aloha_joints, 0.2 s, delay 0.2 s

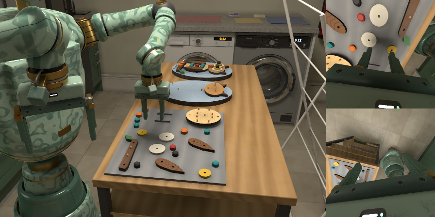R joints 128 52 -103 99 -112 121 -135, 481 -283 267, 1 0 -100, -65 -76 0, 110. L joints 115 39 -115 118 119 -85 30, 423 159 94, 1 0 -100, -94 -34 -1, 46. Torso joints 308. Base. Camera 912 -630 594, -44 77 -45, 87 49 -2
[2.015, 0.677, -2.010, 2.064, 2.079, -1.477, 0.527, 0.42, 2.227, 0.903, -1.792, 1.721, -1.960, 2.107, -2.356, 1.00, 0.308, 0.000, 0.000, 0.000]

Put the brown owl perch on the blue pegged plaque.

[1.982, 0.330, -1.956, 1.947, 2.113, -1.426, 0.721, 0.34, 2.227, 0.903, -1.791, 1.721, -1.960, 2.107, -2.355, 1.00, 0.308, 0.000, 0.000, 0.000]
